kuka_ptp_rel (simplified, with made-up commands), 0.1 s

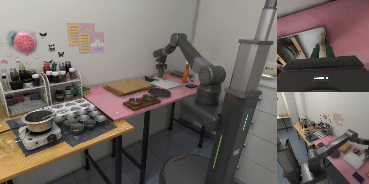R joints 3 73 36 0 71 -8, 779 -109 809, 0 -1 -100, 8 -100 1, 23. Torso joints 440. Base. Camera -686 882 1292, 83 -42 -36, -44 -90 5

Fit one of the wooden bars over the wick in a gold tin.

PTP_REL {A1 0.02, A2 0.28, A3 -0.39, A4 0.00, A5 0.12, A6 -0.02}
